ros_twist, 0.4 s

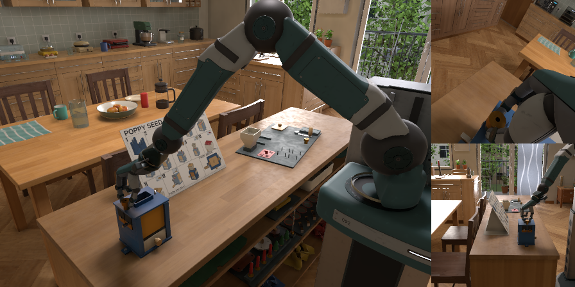R 351 -552 970, 24 3 -97, 13 -99 0, 8, tips 15 29 124, 17 61 125, 6 43 71. Base. Camera 696 117 1474, -66 -62 -42, -69 73 1

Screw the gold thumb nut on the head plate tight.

twist: {linear: {x: -0.003, y: 0.002, z: -0.002}, angular: {x: 0.00, y: -0.50, z: -0.54}}
gripper: {position: 0.000}
thumb: {thumb_x: 0.000, thumb_y: 0.000, thumb_z: 0.000}
index: {index_x: 0.000, index_y: 0.000, index_z: 0.000}
middle: {middle_x: 0.000, middle_y: 0.000, middle_z: -0.007}
cmd_vel: {linear: {x: 0.000, y: 0.000}, angular: {z: 0.000}}
